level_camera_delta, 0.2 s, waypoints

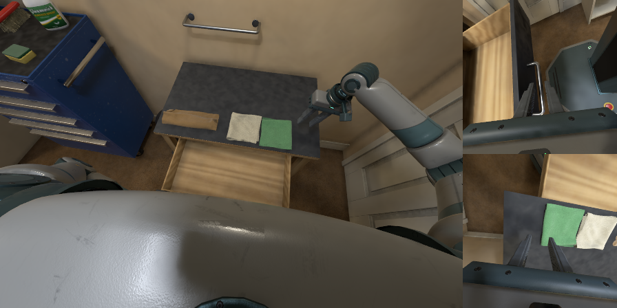R 315 600 421, -16 98 13, -97 -18 15, 43. L -52 769 60, 51 84 19, -15 31 -94, 26. Base. Camera 1472, 0 91 41, 100 0 0

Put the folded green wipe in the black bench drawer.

R499499500 L489465499479506471500 B500500500
